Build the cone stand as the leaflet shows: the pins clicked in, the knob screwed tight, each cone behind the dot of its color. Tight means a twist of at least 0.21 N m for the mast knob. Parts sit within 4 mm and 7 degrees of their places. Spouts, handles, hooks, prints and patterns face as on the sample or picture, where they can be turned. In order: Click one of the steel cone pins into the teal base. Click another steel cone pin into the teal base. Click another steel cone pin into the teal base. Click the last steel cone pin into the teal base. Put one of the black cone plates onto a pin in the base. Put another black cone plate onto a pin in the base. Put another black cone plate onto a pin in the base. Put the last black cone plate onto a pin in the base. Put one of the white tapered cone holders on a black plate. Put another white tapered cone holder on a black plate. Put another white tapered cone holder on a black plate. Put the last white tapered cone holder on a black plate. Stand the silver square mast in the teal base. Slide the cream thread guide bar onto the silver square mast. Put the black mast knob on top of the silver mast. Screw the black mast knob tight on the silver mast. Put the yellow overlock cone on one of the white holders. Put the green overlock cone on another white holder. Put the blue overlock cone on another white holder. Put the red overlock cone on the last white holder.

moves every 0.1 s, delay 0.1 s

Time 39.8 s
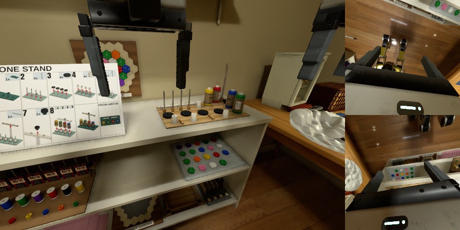C526 R574513313500600500406500465110e601484252 L490517301500600500594500535110e439481254 E480526

hold
R500499500 L500499500
R500495500e500495500 L500495500e500495500
R500490500e500490500 L500490500e500490500
R500486500e500485500 L500486500e500485500
R500483500e500482500 L500482500e500482500
R500479500e500480500 L500478500e501480500
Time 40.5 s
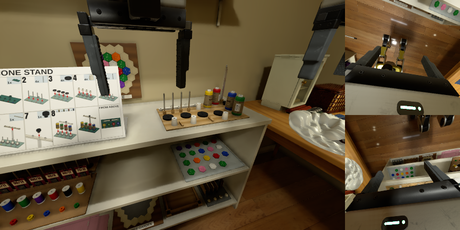C526 R574513313500600500406500465110e601483252 L490516301500600500594500535110e439480254 E480526

R500475500e498478501 L500475500e502480500
R500475500e498478501 L500476500e502480500
R500479500e500480500 L500479500e500480500
R500481500e501480500 L500481500e500480500
R500481500e500480500 L500481500e500480500
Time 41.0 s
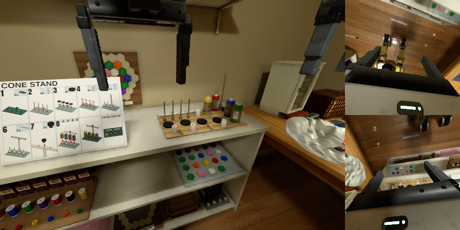C526 R574511313500600500406500465110e601483252 L490515301500600500594500535110e440480254 E480526

R500481500e500481500 L500481500e500480500
R500480500e500481500 L500480500e500480500
R500481500e500481500 L500481500e500480500
R500482500e501481500 L500482500e499481500
R500481500e500480500 L500480500e500481500
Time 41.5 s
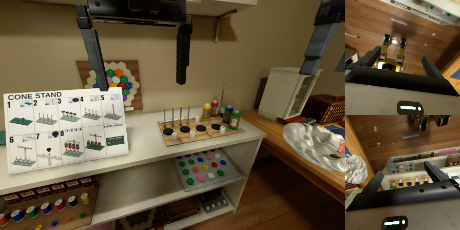C526 R574511313500600500406500465110e601484252 L490515301500600500594500535110e440481254 E480526

R500480500e500480500 L500480500e500480500
R500480500e500480500 L500480500e500480500
R500481500e501480500 L500481500e499480500
R500481500e500480500 L500481500e499480500
R500480500e500480500 L500480500e500480500
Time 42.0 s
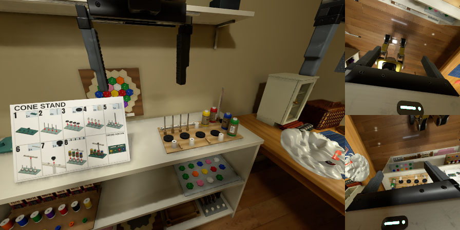C526 R574512313500600500406500465110e601483252 L490515301500600500594500535110e440480254 E480526

R500480500e500480500 L500480500e500480500
R500479500e500480500 L500479500e500480500
R500479500e500480500 L500479500e500480500
R500480500e500480500 L500481500e500480500
R500481500e500480500 L500481500e500480500
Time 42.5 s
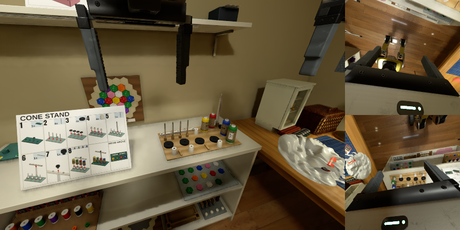C526 R574511313500600500406500465110e601483252 L490515301500600500594500535110e440480254 E480526

R500481500e500480500 L500480500e500480500
R500482500e501480500 L500481500e499480500
R500485500e502481499 L500485500e498480500
R500489500e502486499 L500490500e498484500
R500494500e501493500 L500494500e499492500
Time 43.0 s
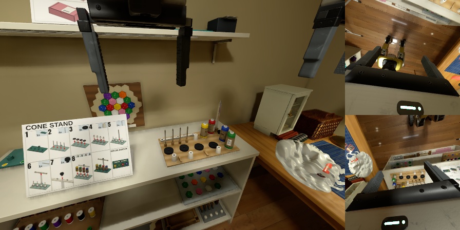C526 R574513313500600500406500465110e601484252 L490516301500600500594500535110e439480254 E480526

hold
hold
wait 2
L500500500
hold
R501500502501500500500
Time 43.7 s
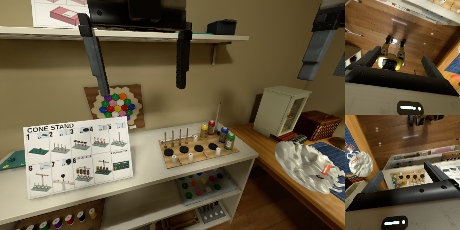C526 R574513313500600500406500465110e601484252 L490517301500600500594500535110e439481254 E480526

R503502506503499500500
R506503511504499500500
R509504516506499500500e503503501
R512505520509498499500e504504500
R515506524511497498500e506506500
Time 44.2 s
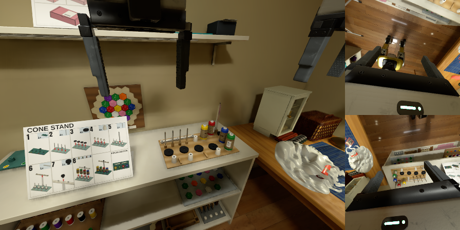C526 R578515320500599510407504463110e603486253 L490517301500600500594500535110e439481254 E480526

R518507528512496498500e508507502
R521507533513496497500e509508502
R524507536515495495500e509510502
R527506538517493493500e510512502
R529505540518492492500e511513502
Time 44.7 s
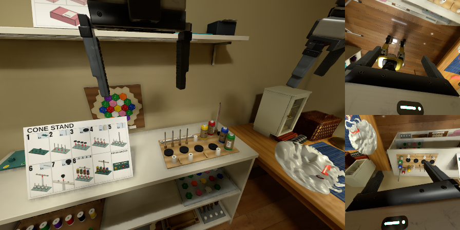C526 R590519339505593536412522457110e608491254 L490517301500600500594500535110e439481254 E480526

R531504542519491490500e511514503
R532503544520489487500e512516504
R531502544520488484500e512517505
R529500543520487481500e511518506
R526499542520485478500e511519506
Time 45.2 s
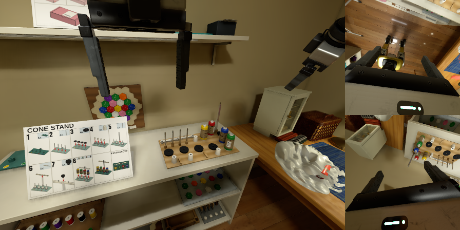C526 R607521363515571569433559455110e614500257 L490517301500600500594500535110e439481254 E480526

R521498541520483475500e511520507
R514498538519481473500
R506498535519480471500
R498497532520479469500
R490496528520479469500
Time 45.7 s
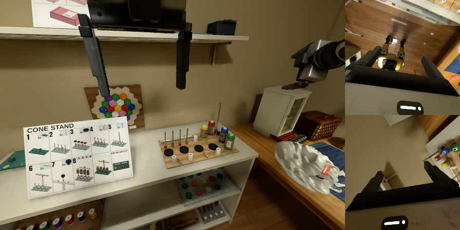C526 R613520383511532594490595469110e620512261 L490517301500600500594500535110e439481254 E480526

R485493523521479471500
R483488516523480475500
R483484509523482481500
R482484504521483485500
R480488500518482486500e502522509
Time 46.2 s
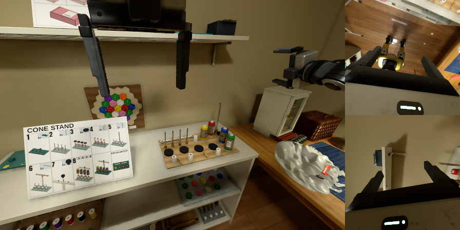C526 R604514391481491598536592515110e623526266 L490517301500600500594500535110e439481254 E480526

R476496497515480485500e501522510
R471506495511479484500e499519513
R467515494508479483500e498517514
R465525492504479482500e498516515
R466532491500478481500e495513516
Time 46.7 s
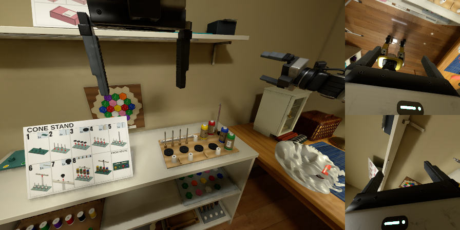C526 R587518388441486579548573549110e622536273 L490516301500600500594500535110e439481254 E480526

R469539490497479479500e494510517
R473544489494480478500
R478546487491482478500
R485548487489484478500e493506516
R492547487488485477500e492501516 Le499498500
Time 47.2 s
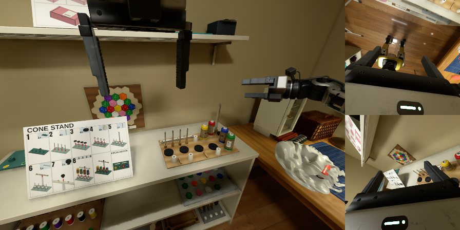C526 R574543382418524552555559559110e619541282 L490517301500600500594500535110e439481254 E480526

R498544486487487477500e493500516
R504541485486489476500e492499516
R509537486486491477500e491497514 Le500500500
R514531487486493479500e492497513
R517524488486496480500e492496512 Le500501500
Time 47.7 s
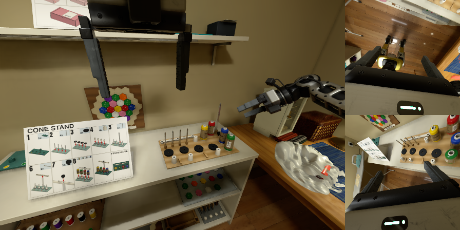C526 R577564374430567525566548557110e614540290 L490517301500600500594500535110e439481254 E480526

R518520488487497481500e492496510
R518514489489498482500e492494509
R518510490490498484500
R517506490491499486500
R515504491492500488500
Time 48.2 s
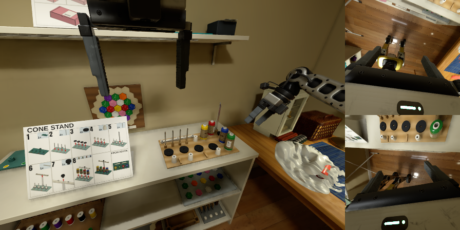C526 R587571368455589506578536551110e610537295 L490516301500600500594500535110e439481254 E480526

R514502493494500490500
R511501495495500492500
R508501496496500494500
R505500497498500496500
R502500499499500498500
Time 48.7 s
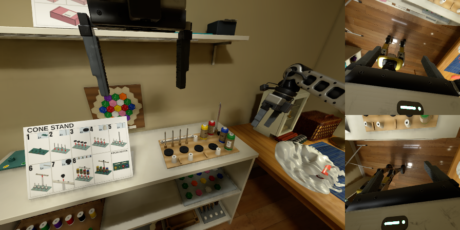C526 R592572365468595498583529548110e609536296 L490516301500600500594500535110e439481254 E480526

hold
hold
R500500500
hold
B501500503
B504500512
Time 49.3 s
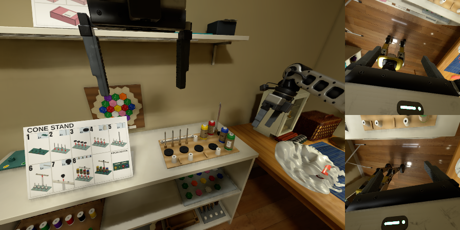C526 R593572365469595497583529548110e609536297 L490516301500600500594500535110e439481254 E480526

B508500525
R498500501 B513500538
R497500502 B517501550
B520501560
L498500500 B522501567
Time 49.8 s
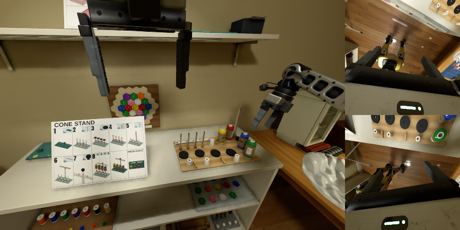C526 R592572366469595497583529548110e608536297 L490516301500600500594500535110e439481254 E480526

B524502571
B524502572
B523502570
B522501566
B520501560
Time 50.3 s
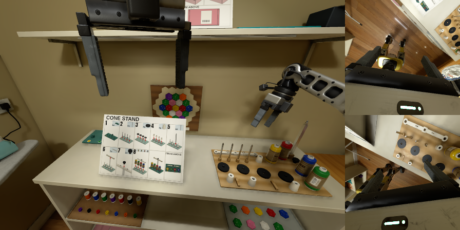C526 R592572366469595497583529548110e611536293 L490516301500600500594500535110e441481254 E480526

B517501551
B513501539
B508500526
R502500498 L502500499 B504500512
R503500498
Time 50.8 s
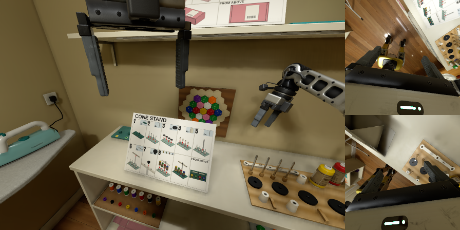C526 R592572365469595497583528548110e609536297 L490516301500600500594500535110e439481254 E480526

hold
hold
hold
hold
E488502
E463508
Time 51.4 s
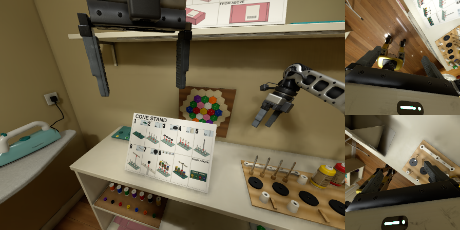C526 R592572366469595497583529548110e609536297 L490516301500600500593500535110e439481254 E479526

E429515
E399521
E381525
E379526
E394523
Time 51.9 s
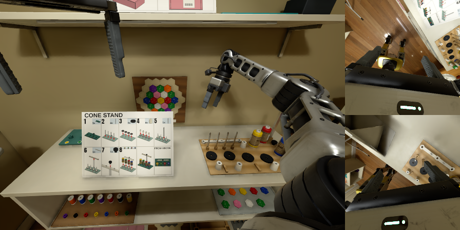C531 R522569392473595484553529580110e567533337 L458514289500600500568500573110e433479224 E453531

E424516
hold
hold
hold
hold
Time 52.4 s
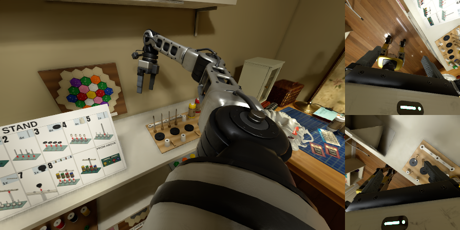C535 R468568390480595476525529593110e528532353 L440513272500600500541500591110e438477203 E435535

hold
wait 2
R502508500502500498500 L497506494
R503517501504500497460 L494514487
R505528501506499495460 L489523478
R508537501509499493460 L486529471
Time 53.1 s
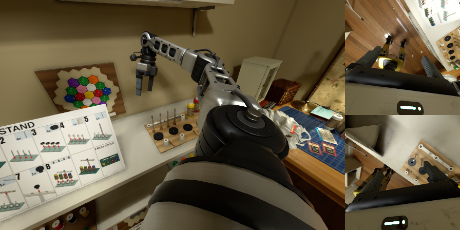C535 R467573390483596480525524594078e529534353 L438517268500600500541500591110e433478196 E434535

R508542502510500492460 L484533468e481506464
R508543502510500492462 L484534466e484507464
R507540501509500493500 L484534466
R506534501507500494500 L484534466
R504525501504500496500 L484534467
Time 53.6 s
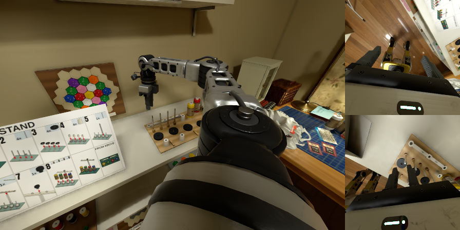C535 R472595391497600497526503596025e533537352 L430536250500600500541500591110e423483176 E434535

R502517500 L484534467
R501508500 L484534466e492516467
L485534466e494516468
L486531470e494517471
L487527474e496516476
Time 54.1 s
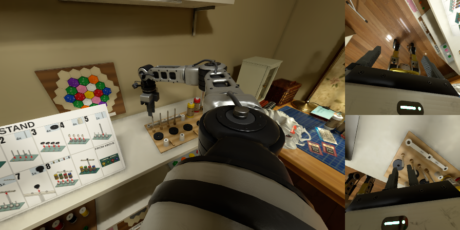C535 R473602391500600500526500596025e533538352 L421555231500600500541500591110e418493158 E434535

L491520481
L494512487
L497506494
hold
hold
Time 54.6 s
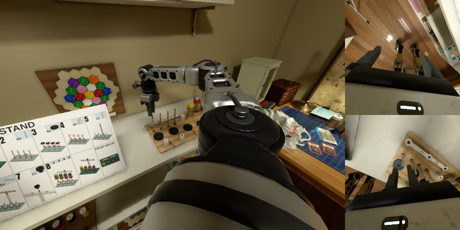C535 R473602391500600500526500596025e533538352 L417563223500600500541500591110e418497152 E434535

hold
hold
R500507501
R500515501
R501522501
R501526500
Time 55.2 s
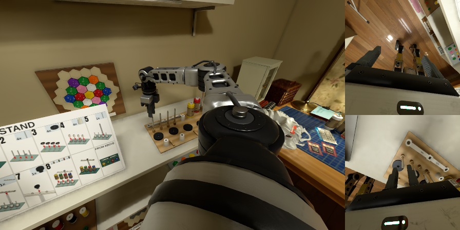C535 R473606391500600500526500596025e532539352 L417563223500600500541500591110e418497152 E434535

R500527500501500500500
R499526500
R500523500
R500519500
R500514500
